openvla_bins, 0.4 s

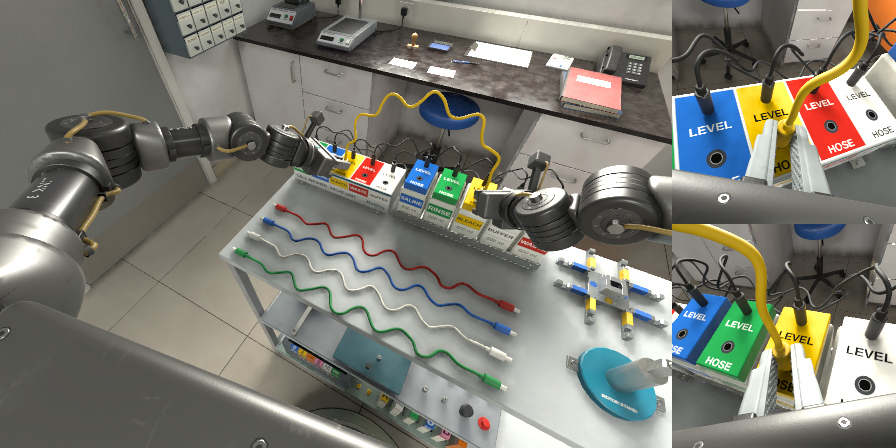R 323 -63 648, 1 -27 96, 100 1 -1, 14. L 18 -162 790, 68 2 73, 55 65 -53, 14. Base. Camera 610, 0 -63 -78

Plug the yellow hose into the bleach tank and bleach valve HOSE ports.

128 130 129 126 128 128 61 128 129 129 127 128 129 61 128 128 128
